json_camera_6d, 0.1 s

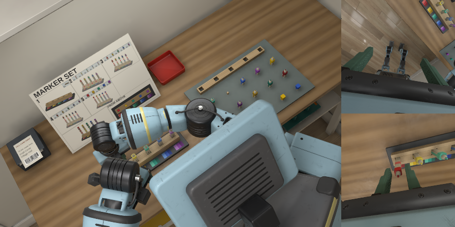R -182 168 1480, 13 46 88, 82 -55 17, 32. L -83 228 1096, 13 45 88, 44 -82 36, 110. Base. Camera 1481, -13 -46 -88
{"right": {"position": [-0.182, 0.168, 1.480], "rotation": [-0.561, -0.698, 0.445, 0.818, -0.551, 0.167], "gripper": 0.032}, "left": {"position": [-0.083, 0.228, 1.096], "rotation": [-0.891, -0.338, 0.303, 0.435, -0.824, 0.363], "gripper": 0.110}, "base": [0.000, 0.000, 0.000]}

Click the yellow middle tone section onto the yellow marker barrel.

{"right": {"position": [-0.170, 0.140, 1.454], "rotation": [-0.561, -0.699, 0.445, 0.818, -0.550, 0.166], "gripper": 0.032}, "left": {"position": [-0.083, 0.228, 1.096], "rotation": [-0.891, -0.338, 0.302, 0.435, -0.824, 0.362], "gripper": 0.110}, "base": [0.000, 0.000, 0.000]}
